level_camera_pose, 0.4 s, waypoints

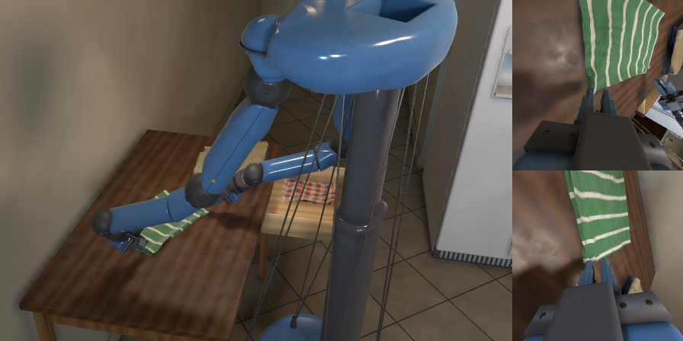R -131 1177 1635, -69 68 25, -57 -72 40, 16. L -341 1176 1389, 31 78 54, 57 -61 55, 16. Base. Camera 2041, 1 54 84, 100 -3 0
R467794659431568525443428540016 L415794597531578554557439555016 B500500500

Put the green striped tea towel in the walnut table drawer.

R468782658444581519433442547016 L414781596517587546556453568016
